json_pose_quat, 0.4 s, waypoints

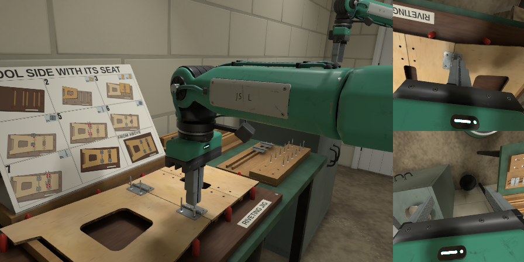R 458 -343 320, 0 0 -100, 0 100 0, 110. L 501 577 69, 0 0 -100, 0 100 0, 2. Base. Camera 218 972 338, 56 -78 -27, -81 -59 4
{"right": {"position": [0.458, -0.343, 0.320], "rotation": [0.001, 0.000, -1.000, 0.000], "gripper": 0.110}, "left": {"position": [0.501, 0.577, 0.069], "rotation": [0.000, -0.002, -1.000, 0.000], "gripper": 0.002}, "base": [0.000, 0.000, 0.000]}

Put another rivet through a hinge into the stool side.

{"left": {"position": [0.501, 0.577, 0.056], "rotation": [-0.001, -0.002, -1.000, 0.000], "gripper": 0.017}}
